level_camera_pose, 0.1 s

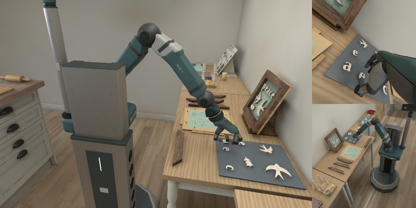R 321 536 724, 0 100 0, 92 0 -39, 24, tips 16 20 107, 16 74 108, 6 44 74. Base. Camera 1432, 0 42 91, 100 -1 0
R580634431500600500592500461024t500500500i500500500m500500500 B500500500

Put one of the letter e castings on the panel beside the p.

Ri500499500 B472500502
